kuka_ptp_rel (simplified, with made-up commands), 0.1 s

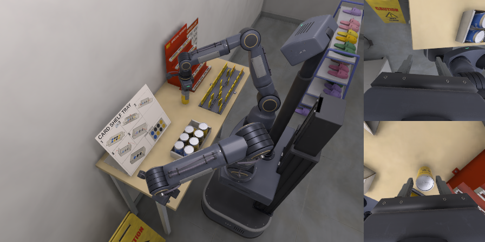R joints -17 34 9 85 -25 72 -9, 486 -73 897, 0 0 -100, 70 -72 0, 60. L joints 13 -3 -35 92 -6 87 -51, 250 475 959, -1 -26 -97, -6 -96 26, 60. Torso joints 382. Base. Camera 35 755 1851, 31 -53 -79, -88 -48 -2

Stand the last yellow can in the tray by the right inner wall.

R: PTP_REL {A1 -0.06, A2 0.11, A3 -0.01, A4 -0.13, A5 0.00, A6 0.20, A7 0.01}
